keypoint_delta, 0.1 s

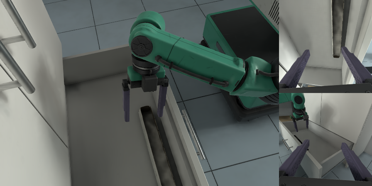R 2 424 731, -48 17 -86, -87 -1 49, 80. L -22 546 313, -9 93 -35, 96 18 22, 80. Camera 741, -5 82 57, 100 6 0

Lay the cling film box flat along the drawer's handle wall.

R500500500500500500500500500 L500498500497501500498499500
